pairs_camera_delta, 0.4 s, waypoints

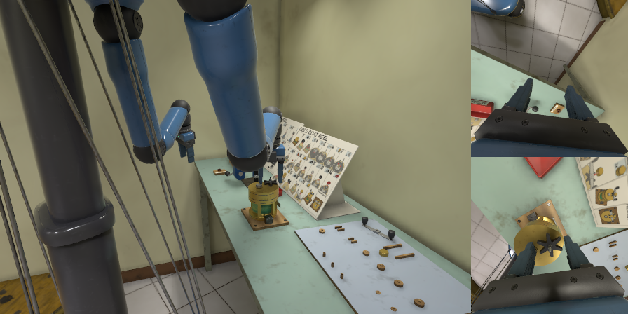R 125 79 1005, 3 95 30, 100 -2 -3, 58. L -217 0 1254, 5 90 43, -60 -32 74, 64. Base. Camera 527, -3 -96 -30

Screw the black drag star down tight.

R: position x=+0 y=+0 z=+0 rotation rx=-1.0 ry=-32.9 rz=-10.2 | L: position x=+0 y=+0 z=+0 rotation rx=-0.1 ry=-0.1 rz=+0.1 | base forward=+0 left=+0 turn_left=+0.0
